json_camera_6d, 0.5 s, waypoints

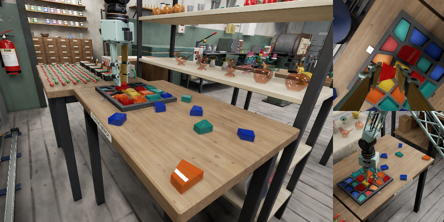R -210 -145 802, -4 93 38, 42 -32 85, 41. Camera 1073, 6 -92 -38
{"arm": {"position": [-0.210, -0.145, 0.802], "rotation": [-0.908, -0.194, 0.370, 0.416, -0.325, 0.850], "gripper": 0.041}}

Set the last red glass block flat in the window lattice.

{"arm": {"position": [-0.279, -0.143, 0.838], "rotation": [-0.685, -0.315, 0.657, 0.726, -0.223, 0.650], "gripper": 0.032}}
